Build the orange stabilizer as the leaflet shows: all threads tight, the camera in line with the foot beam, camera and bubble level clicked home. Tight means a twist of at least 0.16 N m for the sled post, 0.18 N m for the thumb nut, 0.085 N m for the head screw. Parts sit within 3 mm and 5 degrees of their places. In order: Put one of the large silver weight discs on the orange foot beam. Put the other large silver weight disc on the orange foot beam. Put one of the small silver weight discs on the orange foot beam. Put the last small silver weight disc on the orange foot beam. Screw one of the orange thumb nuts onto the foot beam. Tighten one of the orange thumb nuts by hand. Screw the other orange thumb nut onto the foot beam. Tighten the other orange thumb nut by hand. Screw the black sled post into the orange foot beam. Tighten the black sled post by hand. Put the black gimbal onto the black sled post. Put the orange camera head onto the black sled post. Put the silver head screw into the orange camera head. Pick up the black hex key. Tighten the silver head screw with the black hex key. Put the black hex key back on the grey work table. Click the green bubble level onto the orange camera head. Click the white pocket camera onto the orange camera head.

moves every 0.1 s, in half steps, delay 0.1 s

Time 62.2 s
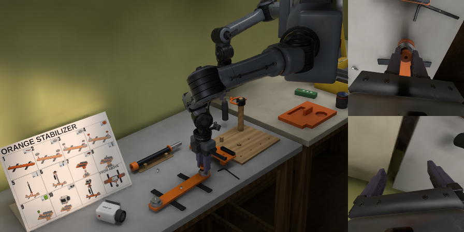C527 R554739765500600500470500405094e611648803 L520751628500600500545500411025e521637569

L497502496500520502500
hold
hold
L497502496500500500510
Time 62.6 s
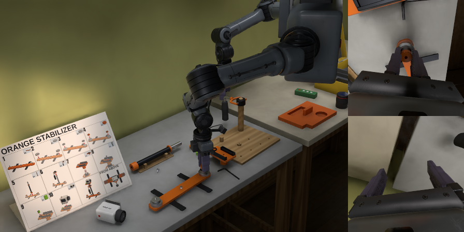C527 R554739765500600500470500405094e611648803 L520751628500600500529500404025e521636569

L497502496498500500507
hold
hold
hold
hold
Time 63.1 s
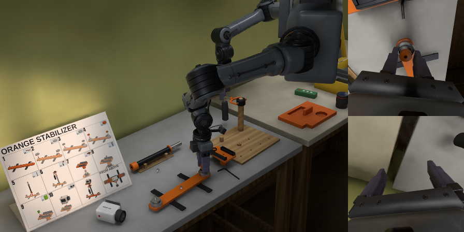C527 R554739765500600500470500405094e611648803 L520751627500600500529500404032e521637569

L500500502500492500500
L500500500500454500500
L500500500500414500500
L500500500500398500500e504510491
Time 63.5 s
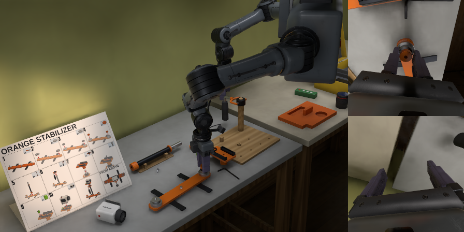C527 R554739765500600500470500405094e611648803 L520751628500600500552500414032e521638568

L500502500500396500500
L500500500500394500500
L500500500500394500500
L500500500500394502500
